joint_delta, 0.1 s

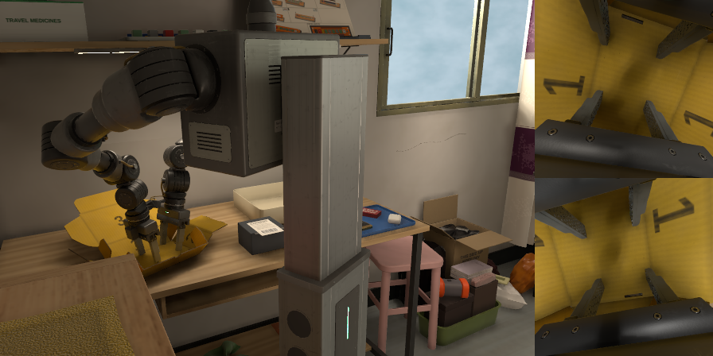R joints 72 8 -117 75 -46 -6 67, 493 -42 17, 0 21 -98, 100 0 0, 70. L joints 68 9 -110 75 -54 -11 64, 489 47 17, 0 -17 -99, -100 1 0, 69. Torso joints 821. Base. Camera -579 758 593, 61 -74 -27, -78 -63 -3

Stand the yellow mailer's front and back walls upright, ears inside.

R496498497486502505493501 L501497496490507511496503 B500500500
